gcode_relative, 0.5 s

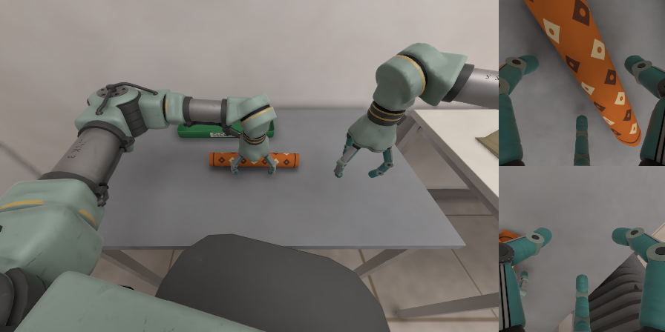R 498 -163 130, 0 0 -100, -97 -25 0, 80, tips 0 -48 147, 42 24 147, -41 24 147. L 528 112 37, 25 6 -97, 94 23 26, 111, tips 0 63 147, 55 -32 147, -55 -32 147. Camera 102 18 520, 64 16 -76, 24 -97 0

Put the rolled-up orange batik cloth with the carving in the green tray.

T1 G91 G1 X0.0 Y0.0 Z0.0 A0.0 B0.0 C0.0 S80.4
T2 G91 G1 X22.7 Y5.4 Z7.1 A0.0 B0.0 C0.0 S110.6
